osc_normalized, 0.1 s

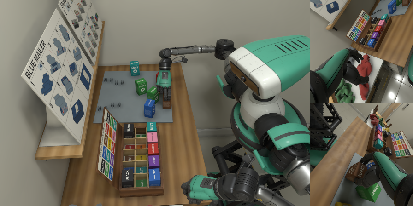R 357 -382 89, 0 0 -100, 20 98 -1, 49, tips 15 14 125, 24 78 125, 7 78 125, -10 40 61, -21 39 55. L 376 297 243, 0 0 -100, -77 64 0, 60, tips 15 -9 125, 24 -84 126, 6 -84 125, -10 -40 66, -21 -39 59. Base. Camera 571 683 1026, -10 -73 -68, -99 14 -1

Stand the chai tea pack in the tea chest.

[0.002, 0.006, 0.021, 0.000, 0.000, 0.000, 0.29, 0.000, 0.000, 0.000, 0.000, 0.000, 0.000, 0.000, 0.000, 0.000, 0.000, -0.001, -0.006, -0.004, 0.000, -0.010, 0.000, 0.000, 0.000, 0.000, 0.000, 0.000, -0.25, 0.000, 0.000, 0.000, 0.000, 0.000, 0.000, 0.000, 0.000, 0.000, 0.000, 0.000, 0.000, 0.000, 0.000, 0.000, 0.000, 0.000, 0.000]
